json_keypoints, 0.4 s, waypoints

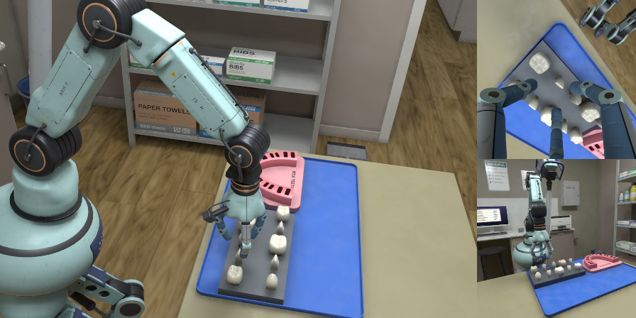R 393 -202 111, 0 0 -100, 1 100 0, 53, tips 0 -41 147, 27 16 147, -27 16 147. Base. Camera 246 -971 905, 13 80 -59, 99 -13 5
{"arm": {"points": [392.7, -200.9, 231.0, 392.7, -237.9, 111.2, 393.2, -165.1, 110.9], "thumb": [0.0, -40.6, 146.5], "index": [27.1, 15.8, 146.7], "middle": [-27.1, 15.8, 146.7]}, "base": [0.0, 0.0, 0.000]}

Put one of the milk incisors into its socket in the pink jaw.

{"arm": {"points": [392.4, -200.9, 231.0, 392.8, -219.7, 111.1, 393.1, -183.3, 110.9], "thumb": [0.0, -20.3, 141.5], "index": [5.4, 3.5, 137.6], "middle": [-5.4, 3.5, 137.6]}, "base": [-0.1, -0.1, 0.000]}
